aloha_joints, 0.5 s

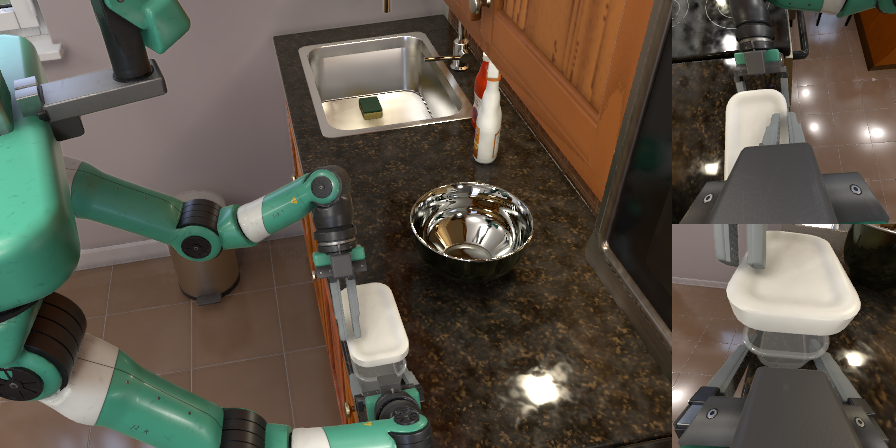R joints 21 32 63 -122 99 90, 447 -157 931, 21 82 -53, 97 -24 1, 77. L joints -23 52 66 -144 108 113, 412 -123 1032, -14 -56 -82, -97 24 0, 11. Torso joints 396. Base. Camera 158 -776 1864, 27 71 -65, 92 -40 -6
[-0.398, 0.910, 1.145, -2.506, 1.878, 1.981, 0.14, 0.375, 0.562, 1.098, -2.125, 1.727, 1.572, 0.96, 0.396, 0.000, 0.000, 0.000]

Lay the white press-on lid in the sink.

[-0.129, 0.772, 1.479, -2.410, 1.978, 2.131, 0.00, 0.376, 0.561, 1.103, -2.125, 1.730, 1.575, 0.84, 0.396, 0.000, 0.000, 0.000]
